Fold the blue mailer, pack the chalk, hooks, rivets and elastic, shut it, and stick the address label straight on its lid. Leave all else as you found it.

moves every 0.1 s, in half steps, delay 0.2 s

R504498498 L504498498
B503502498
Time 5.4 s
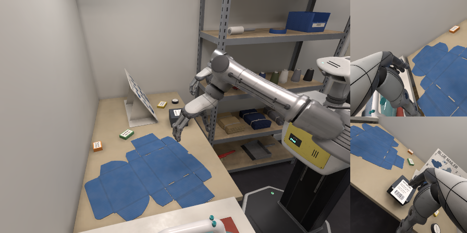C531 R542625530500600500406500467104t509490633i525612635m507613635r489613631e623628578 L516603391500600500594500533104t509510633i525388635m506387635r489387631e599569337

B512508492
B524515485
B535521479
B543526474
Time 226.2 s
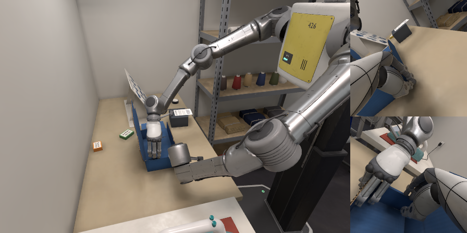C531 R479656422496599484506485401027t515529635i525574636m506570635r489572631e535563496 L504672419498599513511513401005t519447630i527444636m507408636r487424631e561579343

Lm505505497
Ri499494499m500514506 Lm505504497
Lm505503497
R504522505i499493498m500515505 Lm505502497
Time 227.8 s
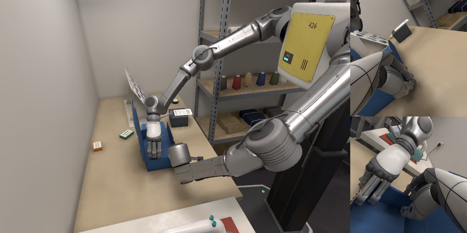C531 R478656422496598483506483402027t515529635i525575636m507571635r489572631e536565495 L504672419498599513511513401004t519447630i527444636m507411635r487424631e561580344

Ri498486497 Lm505497501
Rm499520506 Lm505496503
Ri498486497 Lm505497503
Ri498485496 L502492506
Rm500521505 L502472506
Ri498484496 L502450506502504499500m505499500
Ri498483496m500521505 L505434507502502499500m505500498
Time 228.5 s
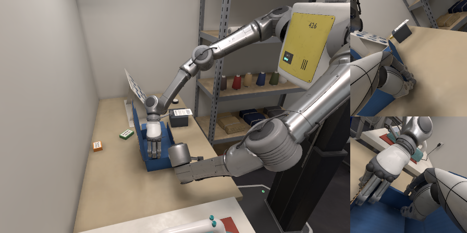C531 R479656422497598483506483402027t515529635i525575636m506571635r489572631e536565495 L504672419498599513511513401004t519447630i527444636m507409637r487424631e561579343

Ri498480496 L504430505m505499497
Ri498477495m500516505 L505428507502504499500m505495497
Ri498475494m500514505 L503434507m506492497
Ri498476493m500515504 L503456507m506490498
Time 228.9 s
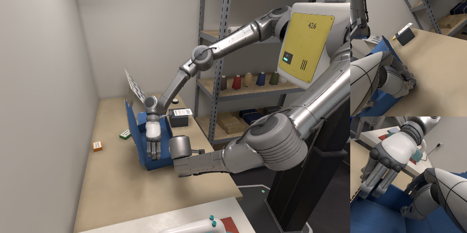C531 R478655421497598482506482402033t515529635i525580637m506577636r489572631e536565495 L504662418498599512513512402002t519446630i527443636m506414635r487424631e558571337

R506518504i499490497m500504501 L502482504m501495500
Ri501511503m500489497 Lm496502502r501500500
Ri501516505m500485496r500502500 Lm495505502r501499500
Ri501516504m500483495 L504498500500500500500
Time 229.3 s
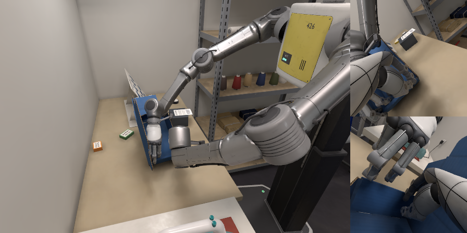C531 R478660423497599485506486401027t515529635i523555630m506589640r489571631e537567494 L504653420499599513511513401005t520445629i527443636m512405633r487424631e556564334

Ri501515504m500481495r500504501
Ri501515503m500479494r500506502
Ri502516503m500476492r500507502
Ri502518504m500473491 L501498497503498503500t496520504i497495498m500520500r500506500
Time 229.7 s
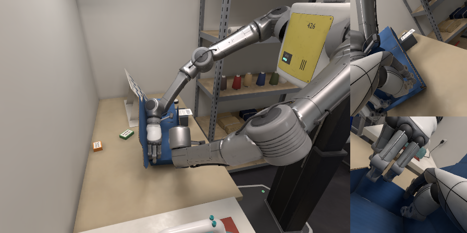C531 R479660422496599486506487401030t515529635i524563633m506587639r489569630e537566494 L505653419499599513511513401003t520445629i527443636m507410635r488423631e556564334

Ri502520504m500471490r500508502 L499496492510498504500t495527504i499487500m500517500r500504500
Ri502522504m500469488r499509503 L497496488517498504500i501485501m500513500
Ri502523504m499467487r499509503 L497496486519496505500i500489501m500503500
Ri502525504m498466486r499509502 L495496487518496506500
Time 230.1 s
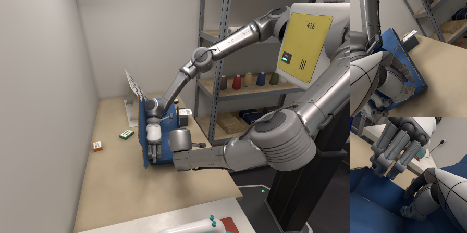C531 R478660422496599486506486401029t515529635i524564633m507586638r489570630e536566494 L504652418497598518512519402019t516465633i526434636m507426635r488427631e559566332

Ri503525504m498466486 L495498489518496506500t500501501
Ri503526503m498466486r500506501 L494500490517496504500t500500501
Ri503527503m498465485 L493502492517498504500t500499501i500501500
Ri504528503m499464484 L490504496519498503500
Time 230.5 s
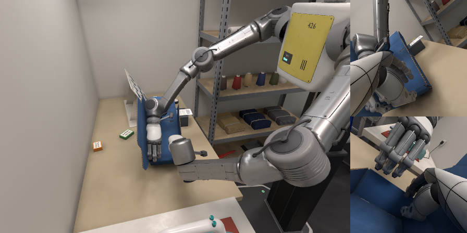C531 R479659422496599486506486401028t515529635i524566634m507582636r488574631e536566494 L503651416493595532513532406029t515472634i525427636m507428635r488427631e567574329

Ri504529503 L489508494519498503500t500499500
Ri505530503m505466484r501505501 L487508495519500503500
Ri506532503 L488508496519500503500
Ri505533502r501504501 L490514502514500503500
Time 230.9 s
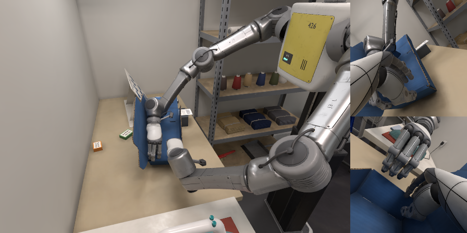C531 R479659422497599485507486401027t515529635i523566634m500579636r487574631e537566494 L500652414490589545513546412027t515471634i525428636m507428635r488427631e572582330

Ri504534502r500499500 L497526514
Ri504535502r500495499 L498532522
Ri503536502 L498536522
Ri503537502 L498534522
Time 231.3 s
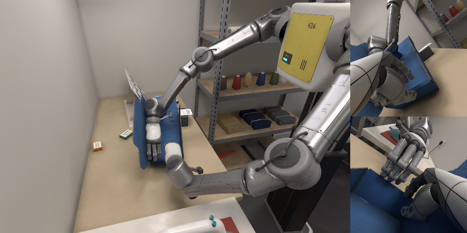C531 R478658422496599485506485401027t515529635i526566634m511579637r489577632e536566494 L498657416489585552512553416027t515471634i525428636m507428635r488427631e573589337

Ri502538502r500498499 L500534522
L501526517
Ri501538502r500498500
Ri500538502 L501500502
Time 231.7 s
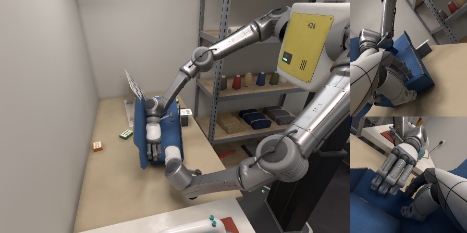C531 R478658422496599485506485401027t515529635i526566634m511579637r489573631e536566494 L498665420489585552512553416027t515471634i525428636m507428635r488427631e572593346

Ri500538502
Ri499538502
Rr500501500 Lt501497500i500506499m500503500r500504500
Lt501495500i500507499m500505500r500505500
Li500506500m500505500r500505500
